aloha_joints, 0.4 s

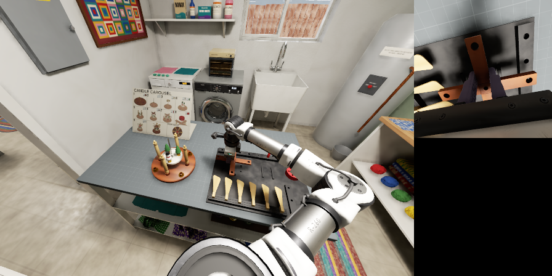R joints 53 89 -91 108 -94 87 -35, 733 8 886, 5 0 -100, 100 0 5, 23. Torso joints 642. Base. Camera 252 18 1441, 73 16 -66, 21 -98 0
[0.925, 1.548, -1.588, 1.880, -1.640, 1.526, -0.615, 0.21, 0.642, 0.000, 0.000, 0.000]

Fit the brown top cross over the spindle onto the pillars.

[0.774, 1.626, -1.471, 1.857, -1.528, 1.627, -0.485, 0.00, 0.642, 0.000, 0.000, 0.000]
